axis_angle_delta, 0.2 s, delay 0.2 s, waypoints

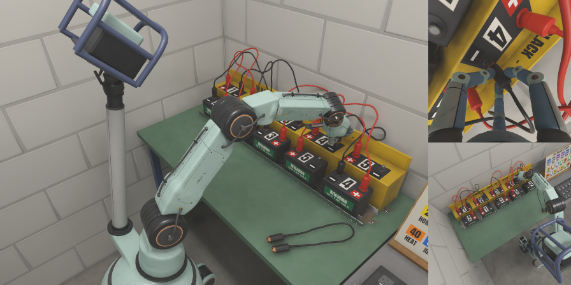R 690 -78 188, 59 15 -79, 78 16 61, 20, tips 0 -17 145, 16 9 145, -17 8 145. Base. Camera -265 -626 949, 45 65 -61, 80 -60 -5

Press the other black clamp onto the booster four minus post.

position: 0.0 0.0 -0.5; rotation: -0.71 0.65 0.28 0.1; gripper: 0.6; thumb: 0.0 1.6 -0.8; index: -2.8 -1.0 -1.8; middle: 2.6 -1.2 -1.7
base: 0.0 0.0 0.0
